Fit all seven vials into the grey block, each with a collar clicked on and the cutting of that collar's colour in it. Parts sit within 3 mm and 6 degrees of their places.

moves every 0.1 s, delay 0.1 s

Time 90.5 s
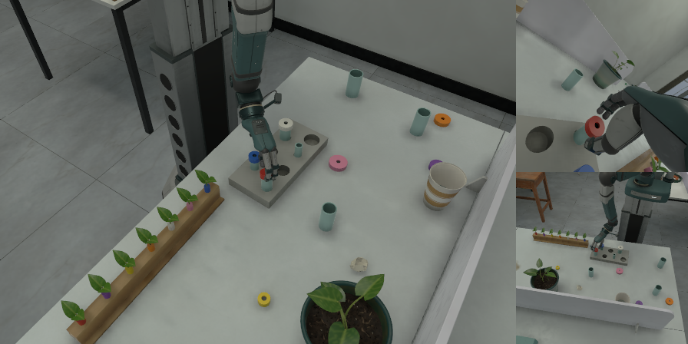C550 R510711430504596473527473408049t515515625i524579625m506579625e501582449

hold
hold
R500500500t500506500i500495500m500495500
hold
Ri500495500m500495500
Rt500505500i500495500m500495500
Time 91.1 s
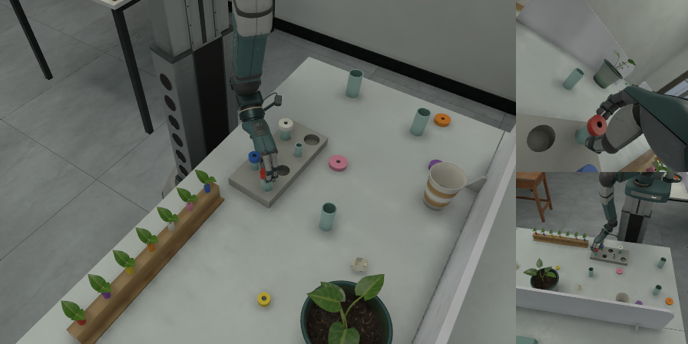C550 R510712430504596473527473408042t515518625i524576625m506575625e501584449

Rt500505500i500495500m500495500
Ri500495500m500495500
Rt500502500i500495500m500499500
Rt500503499i500499500m500499499
Rt500508498i500498499m500497499
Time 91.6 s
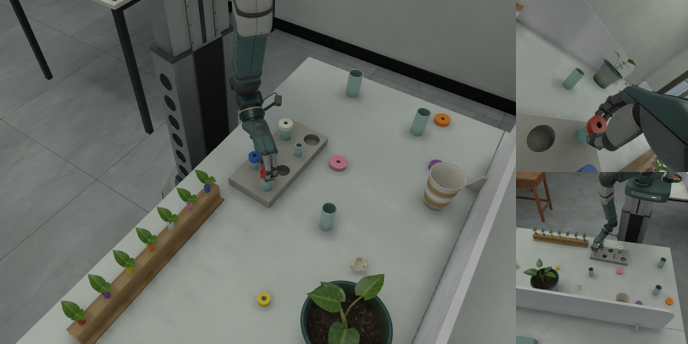C550 R510712430504596473527473408033t515522625i524570626m506570626e501584449

Rt501514497i499496499m500494498
R500500500501500500500t501514497i499494498m500493498
R500500498504501500500i499493499
R500499497507501501500
R500499497509501502500m500493498
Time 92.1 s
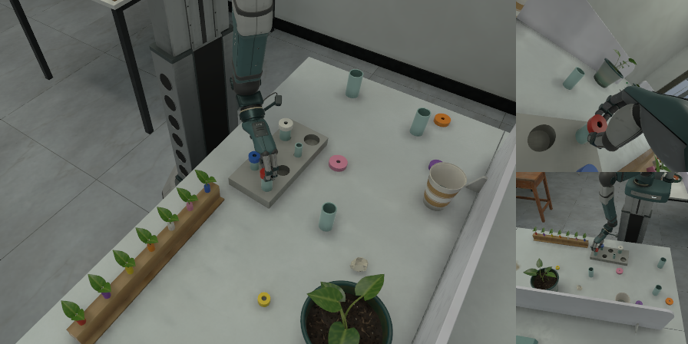C550 R510713429504597475526475407030t515525624i524570625m506570625e501582449

R500499498510501502500
R501499497510501501500
R501499497509501501500
R500499498509501501500
R500499498509501502500
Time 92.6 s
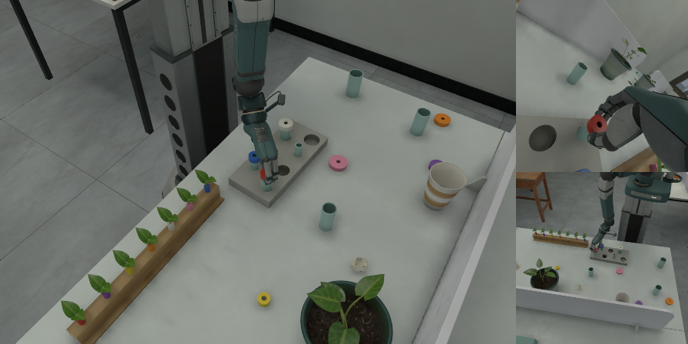C550 R510712429501600492525492404030t515525624i524569626m506570625e501574450

R500501499
R500502499
R500503500500500500500
R500503500
hold
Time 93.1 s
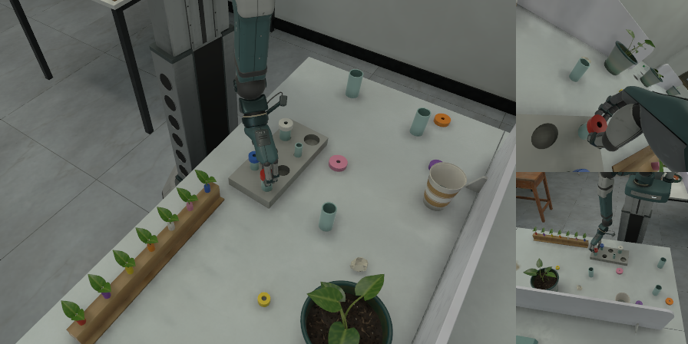C550 R510713428500600500524500403030t515525624i524569626m506570625e501572450

R500501500
hold
hold
Rt501510498i499495499m500495499
Rt500503500i500498500m500498500
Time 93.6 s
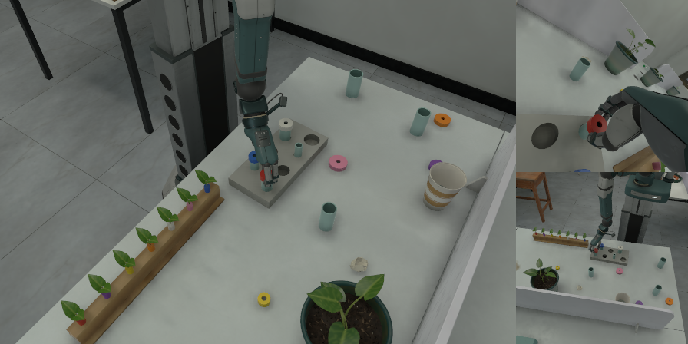C550 R510714428500600500524500403030t515525624i524569626m506570625e501573450

Rt500499500i500501500m500501500
Rt500497500i500503500m500503500
Rt500495500i500505500m500505500
Rt500494500i500506500m500506500
Rt500496500i500504500m500503500
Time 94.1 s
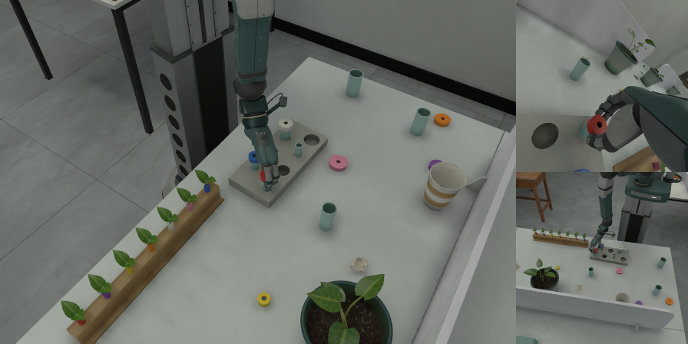C550 R510714428500600500524500403038t515520625i524573626m506574626e501573450

hold
R500499500
R500494501
R500489501
R500487500
R500488500
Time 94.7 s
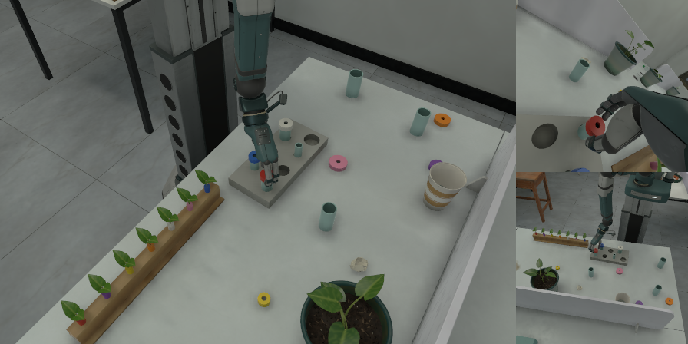C550 R510711429500600500524500403044t515518625i524576626m506576626e501571450

R500492500
hold
hold
Rt500507500i500493500m500494500
Rt500513500i500487500m500487500
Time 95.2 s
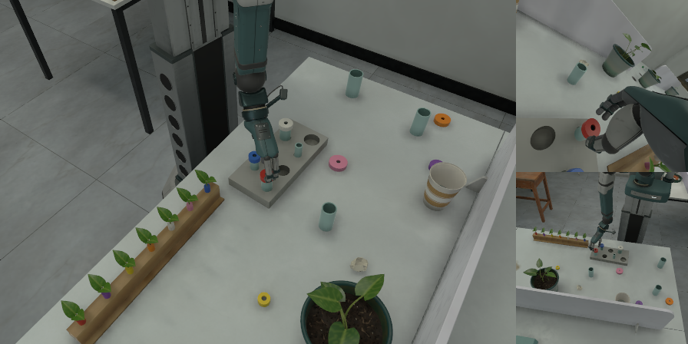C550 R510708429500600500524500403043t515518625i524576626m506576626e501567451

Rt500513500i500487500
Rt500503499i499498499m500497499
Rt500505499i499496499m500497499
Rt500503500i500496500m500496500
Rt500503500i500496500m500496500
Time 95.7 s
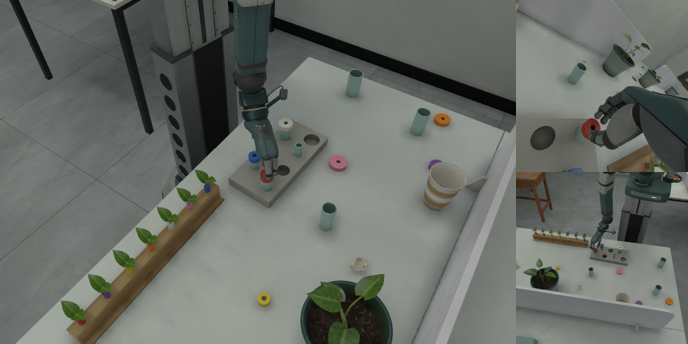C550 R510708429500600500524500403020t515530624i523564625m506565625e501567451

Rt500503500i500497500m500496500
Rt500504499i500497499m500498499
Rt500501500i500499500m500499500
Rt500503499i500498499m500498499
R500503500t500498500i500501500m500501500
R500506500t500503500i500499500m500499500
R500507500t500506498i499497499m500497499
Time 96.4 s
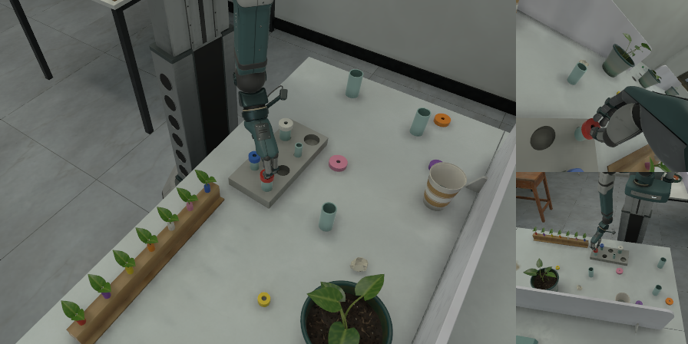C550 R510708429500600500524500403010t515535623i524559625m506560624e501568451

R500507500t501510497i499495499m500495498
R500508500t500497501i500502501m500501501
R500510501
R499511502t499490503i501507502
R499513501t499489503m500505502
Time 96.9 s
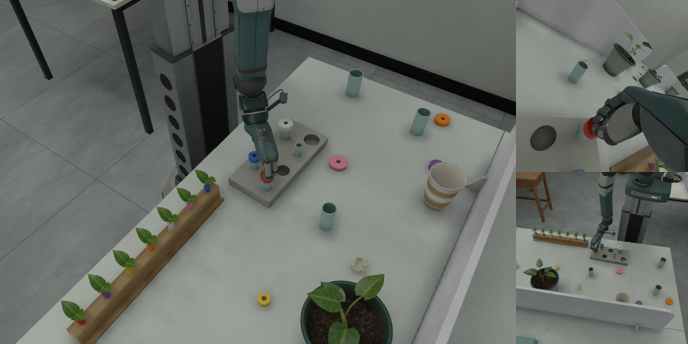C550 R510711428500600499524499403000t516541622i523555624m506557624e501570450

R499514501t499487504i502509503
R499512502t499483504i502512503m500508503
R499503502t499481504i502513503m501509503
R499495501t499479504i503515503m501510503
R499494501t499483503i502512502m501508502
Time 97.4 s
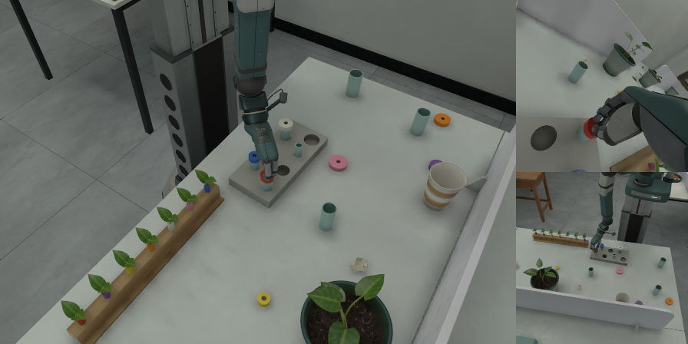C550 R510710429500600499524499403009t516536623i523560625m506560625e501570450

Rt500501500i500502500m500502500
Rt500508499i499495499m500497499
Rt500510499i499492499m500495499
Rt500506499i499494499
R501499499
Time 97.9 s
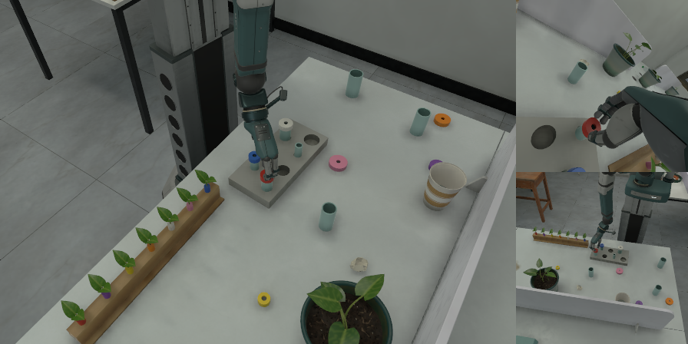C550 R510709429500600500524500403022t515528625i524565626m507564626e501568451

R505496497500499500500
R511493492500498500500t500495500i500506500m500506500
R522493484500496500500t500484500i500516500m500516500
R532495478500494500500
R539498473500493500500
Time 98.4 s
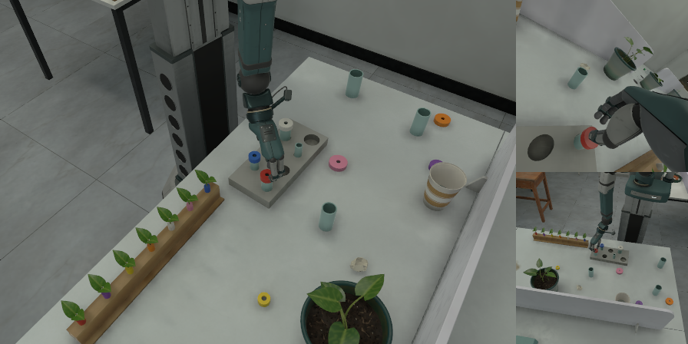C550 R515707425500600500528500404027t515526625i524568625m507568626e503566452

R542500471500493500500
R543501470500493500500
R543502471500494500500
R540503473500495500500
R535505477500496500500
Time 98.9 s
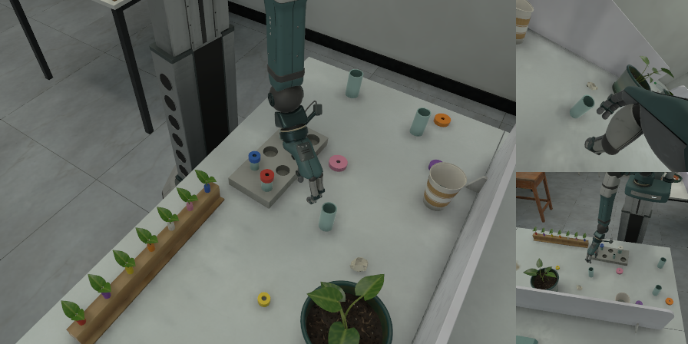C550 R536707410500600500539500408048t515515625i524578625m507578625e513568455

R525506483499497500500
R515506490499498500500
R508504496
hold
hold
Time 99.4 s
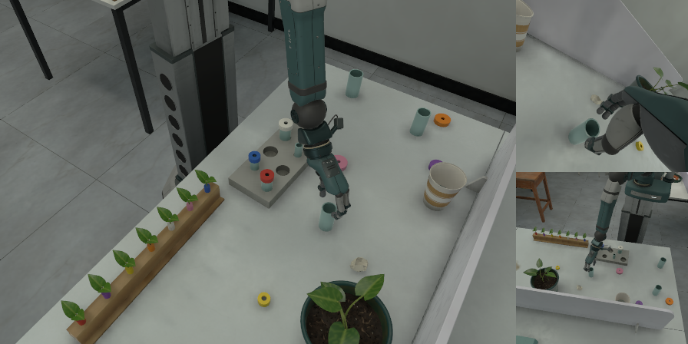C550 R548709402499600500544501410048t515515625i524578625m507578625e518575456

hold
R499503500
R499507500
R500511500
R500513500
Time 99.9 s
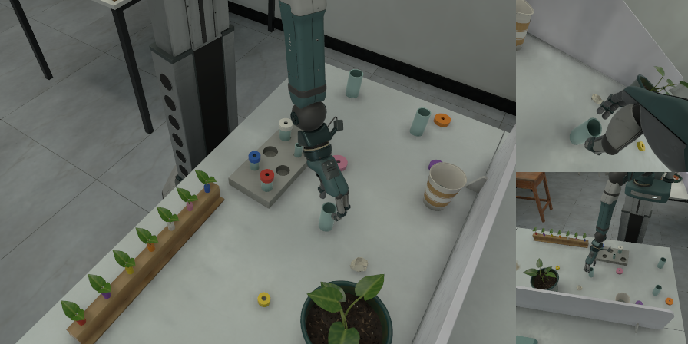C550 R548711402500600500544500410048t515515625i524578625m507578625e518576455

R500512500
R499510500
R500506500
hold
hold
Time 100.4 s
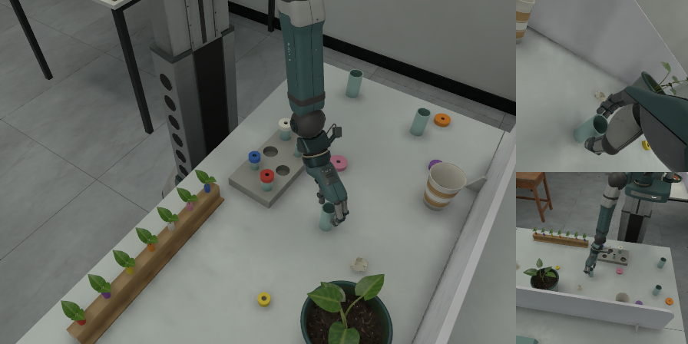C550 R548716402500600500544500410048t515515625i524578625m507578625e518581455

Rt500507500i500495500m499495500
hold
Ri500495500m500495500
Rt500505500i500495500m500495500
Rt500505500i500495500m500495500
Ri500495500m500495500
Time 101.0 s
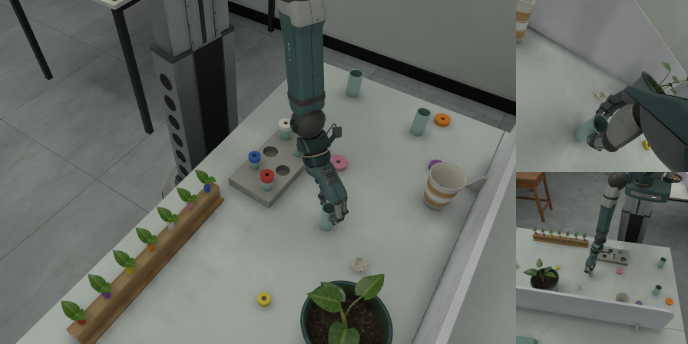C550 R548716402500600500544500410036t515522625i524573625m506573625e518581455

Rt500502500i500499500m500499500
Rt500506499i500498500m500498499
Rt501511497i499497499m500496498
Rt501512497i499496499m500495498
R500499500t501512497i499494498m500493498
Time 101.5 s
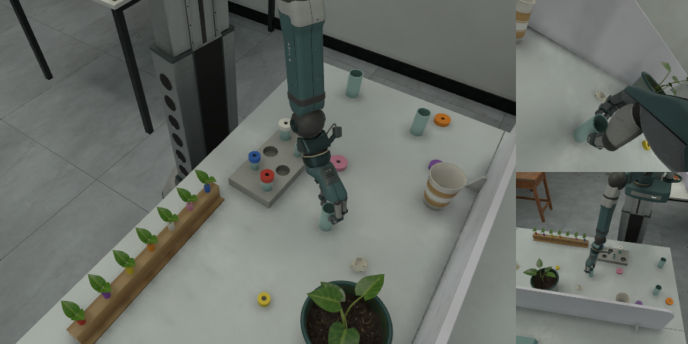C550 R548716402500600500544500410032t515524625i524571626m506571625e518581455

R499493501i499493499
R498487504
R492483513
R485484523499501499500
R479485533498501499500
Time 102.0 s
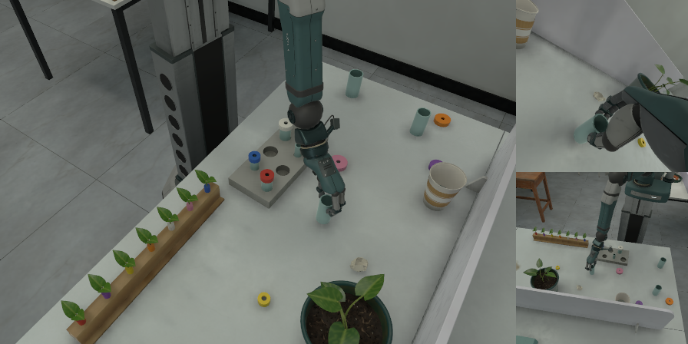C550 R546711406500600500544500410031t515524624i524570626m506570625e518576455

R475487540497501499500
R473488543497501498500
R473489544496502498500
R473491544496502498500
R473494544497502499500
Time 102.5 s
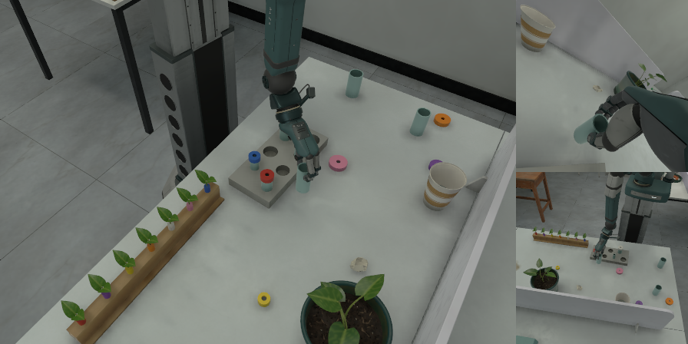C550 R532704427503600493541492409031t515524624i524570626m506570625e515566456

R475499540498502499500
R478503535498502499500
R485508524
R492510513
R497507504
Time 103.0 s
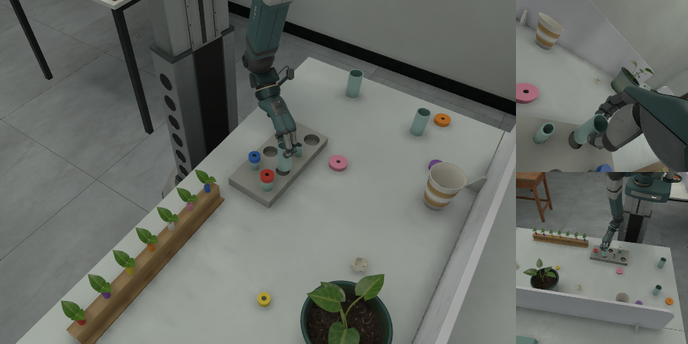C550 R521705444505599489539488408031t515524624i524570626m506570625e513570454

R499503501
hold
hold
R500502499500501499500
R499504499499502498500
R499506500
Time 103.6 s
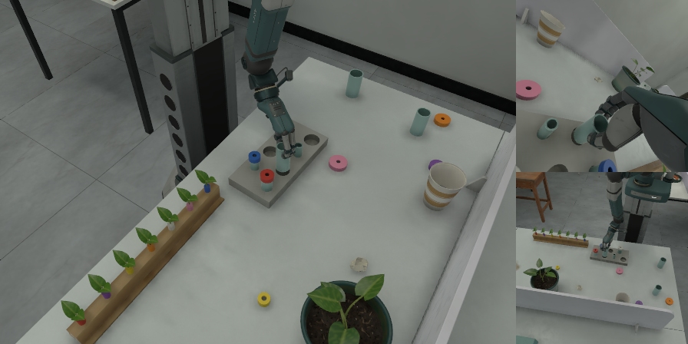C550 R521707445505599489538488408031t515524624i524570626m506570625e513573454

R500506500
R500504501
R499503502502500500500
R500503499504500502500
R502503495506500502500
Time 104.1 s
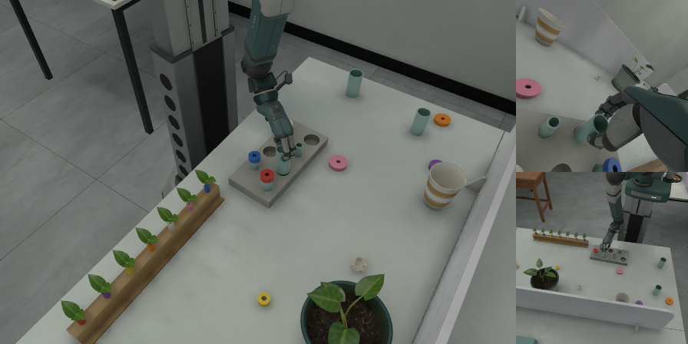C550 R521709445506599489537488408031t515524624i524570626m506570625e513576453

R502505494507500502500t499511498
R502508495506500502500
R501510497504500501500
R500510499
R500506499
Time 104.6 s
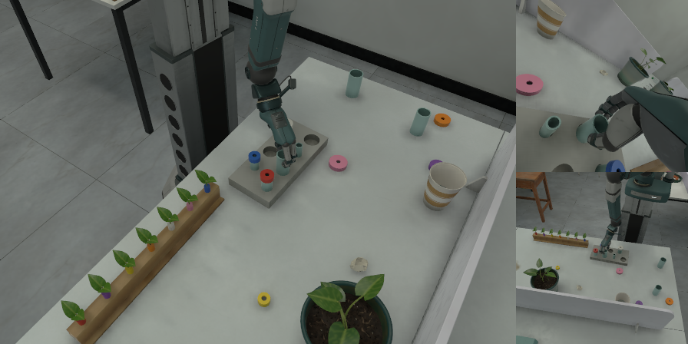C550 R522713443502600499536498407031t514524624i524570626m506570625e513574454

R500502499500500500500t501512498
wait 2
Rt501506499i500497499m500497499
Rt500500499i500499500m500499500
Rt500498500i500502500m500502500
Rt500496500i500505500m500504500
Rt500495500i500507500m500506500
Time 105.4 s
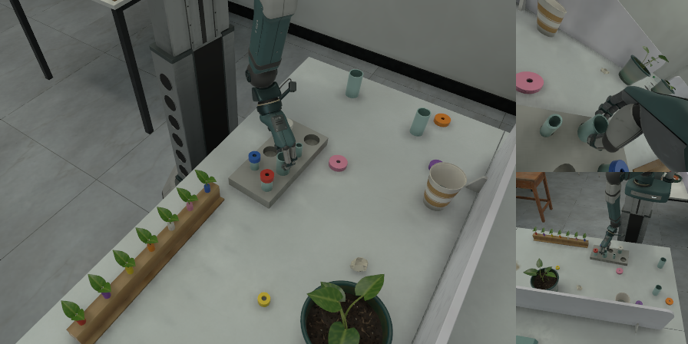C550 R522714443502600499536499407034t514522624i524570626m506571626e513576453

Ri500505500
Rt501498500i500502500m500502500
hold
R500495500
R500487500
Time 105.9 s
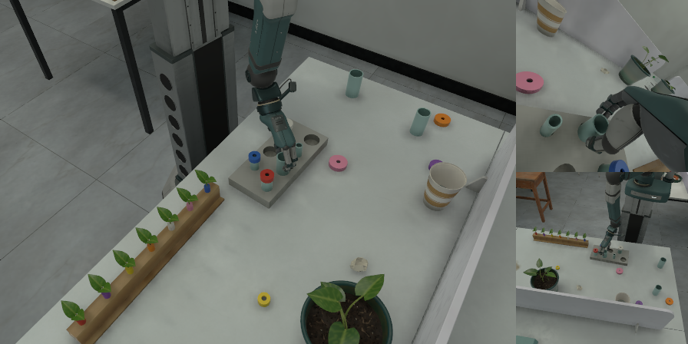C550 R522715443502600499536499407044t515517624i524576626m506576626e513576453

R503484501500499500500
R508486502500497500500
R520491504500494500500t500493500i500506500m500507500
R536497507500490500500
R548501511500487500500
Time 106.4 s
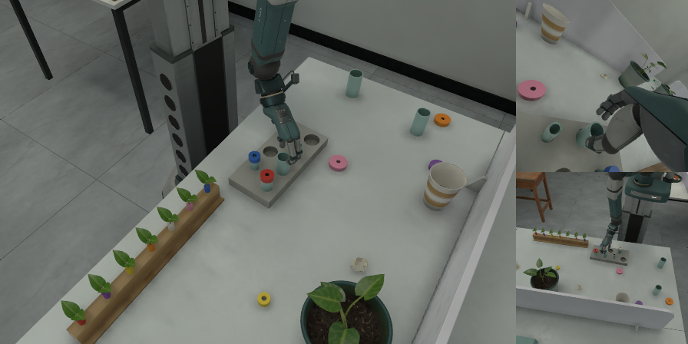C550 R526708444502600499540499409046t515517625i524577626m507577626e516569456

R554505514500485500500
R556507514500485500500i500501500
R558508514500485500500
R558507513501486500500
R558508512501487500500
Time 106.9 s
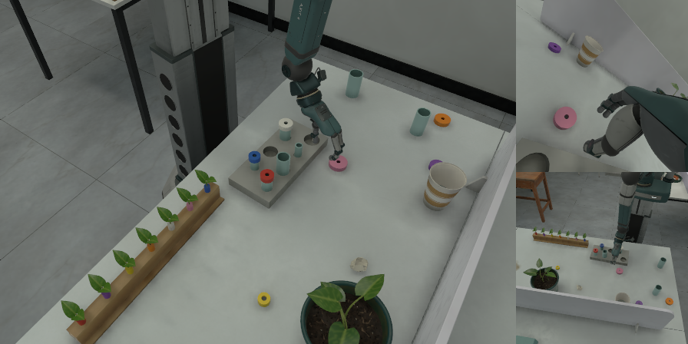C550 R553711450501600499563499422057t515511625i524582626m507583625e534570467

R558508509500489500500
R559508507500489500500
R559507505500490500500
R558508502500492500500
R558508499500493500500
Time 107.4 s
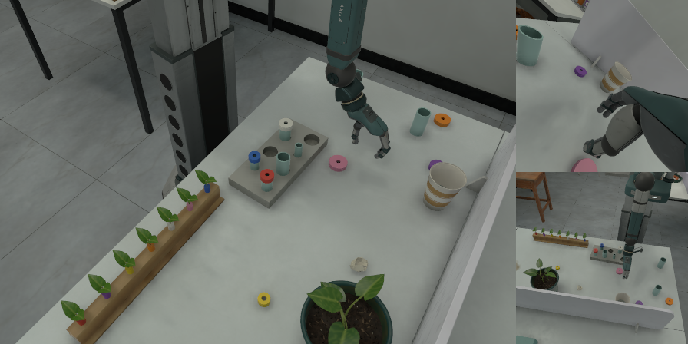C550 R584715454500600500578500437057t515510625i524582626m507583625e547576479

R558508497500494500500
R558508496500494499500
R557508494499495499500
R555509494499495500500
R552510495500496500500
